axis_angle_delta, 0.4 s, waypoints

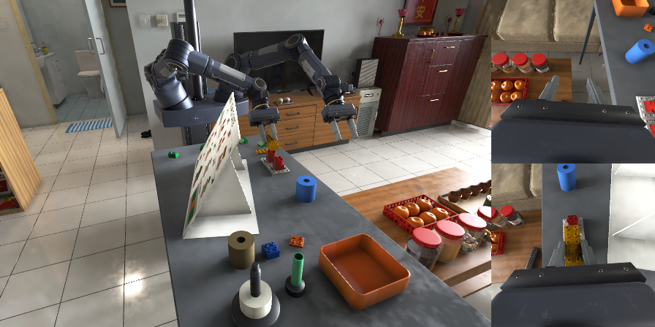R 627 73 84, 71 -11 -70, -15 -99 0, 30. L 782 297 110, 72 -14 -68, -19 -98 0, 54. Base. Camera 1441 -416 483, -80 38 -47, 44 90 -2

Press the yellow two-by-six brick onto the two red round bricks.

right position: 1.7 -0.3 -0.1; rotation: 0.41 -0.91 -0.03 0.4; gripper: 0.0
left position: 0.0 0.0 0.0; rotation: 0.65 0.03 0.76 0.1
base: 0.0 0.0 0.0
